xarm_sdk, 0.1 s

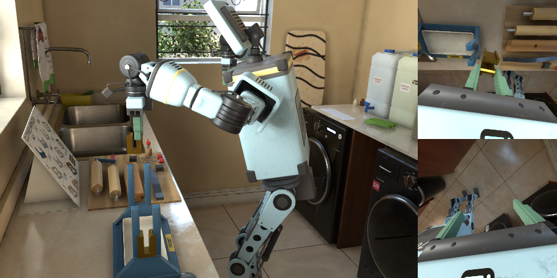R 249 -376 294, 0 0 -100, 0 -100 0, 110. L 318 588 288, -2 -1 -100, 29 -96 0, 31. Base. Camera -174 1678 666, 23 -92 -31, -97 -25 3
right.set_servo_cartesian([249.3, -375.8, 293.7, 180.0, 0.3, -0.1])
right.set_gripper_position(850)
left.set_servo_cartesian([318.1, 588.1, 287.6, 179.9, 1.2, 16.7])
left.set_gripper_position(237)
base.move(0.0, 0.0, 0.0)

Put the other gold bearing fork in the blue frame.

right.set_servo_cartesian([248.4, -375.7, 293.4, 180.0, 0.4, -0.1])
left.set_servo_cartesian([299.9, 613.2, 298.6, 179.8, 0.9, 23.1])
left.set_gripper_position(0)
base.move(-0.2, 0.2, 0.0)
